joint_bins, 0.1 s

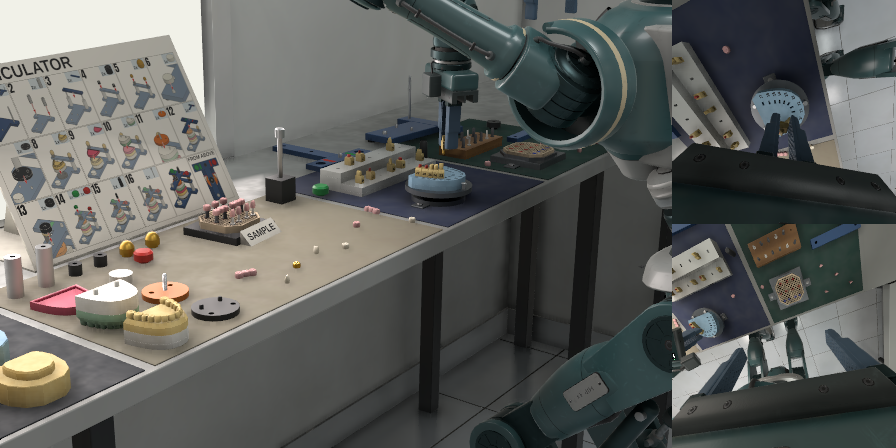R joints 143 39 -103 109 -44 97 -111, 325 -136 291, 0 0 -100, 0 -100 0, 110. L joints 130 40 -119 130 -67 71 -37, 325 137 102, 1 0 -100, -90 43 -1, 13. Torso joints 271. Base. Camera -822 1534 553, 67 -67 -31, -70 -71 0

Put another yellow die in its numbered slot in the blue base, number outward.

128 128 128 128 128 128 128 255 126 130 125 132 124 125 128 19 128 128 128 128
